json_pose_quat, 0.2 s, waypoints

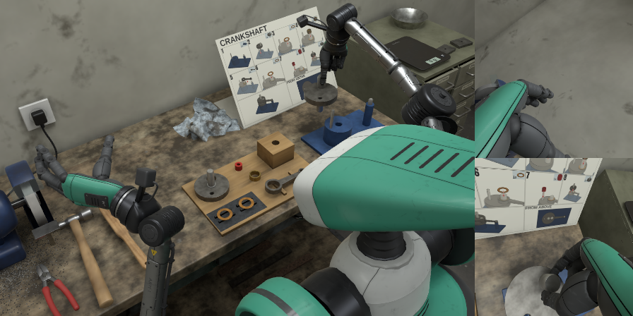R 605 -468 198, -13 29 -95, 62 -72 -31, 11, tips 15 30 124, 15 66 125, 7 45 63, -10 43 56, -20 38 54. L 508 302 422, 94 -31 17, -29 -95 -11, 96, tips 15 12 123, 21 -106 124, 4 -106 125, -13 -107 122, -28 -104 102. Base. Camera -171 461 938, 60 -46 -66, -63 -77 -3
{"right": {"position": [0.605, -0.468, 0.198], "rotation": [0.162, -0.929, -0.334, 0.011], "gripper": 0.011, "thumb": [0.015, 0.030, 0.124], "index": [0.015, 0.066, 0.125], "middle": [0.007, 0.045, 0.063], "ring": [-0.010, 0.043, 0.056], "little": [-0.020, 0.038, 0.054]}, "left": {"position": [0.508, 0.302, 0.422], "rotation": [0.078, 0.631, -0.137, 0.759], "gripper": 0.096, "thumb": [0.015, 0.012, 0.123], "index": [0.021, -0.106, 0.124], "middle": [0.004, -0.106, 0.125], "ring": [-0.013, -0.107, 0.122], "little": [-0.028, -0.104, 0.102]}, "base": [0.000, 0.000, 0.000]}

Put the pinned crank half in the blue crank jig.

{"right": {"position": [0.598, -0.485, 0.204], "rotation": [0.168, -0.954, -0.250, -0.002], "gripper": 0.000, "thumb": [0.018, 0.059, 0.112], "index": [0.020, 0.037, 0.113], "middle": [0.007, 0.044, 0.063]}, "left": {"position": [0.506, 0.304, 0.422], "rotation": [0.078, 0.631, -0.136, 0.760]}}
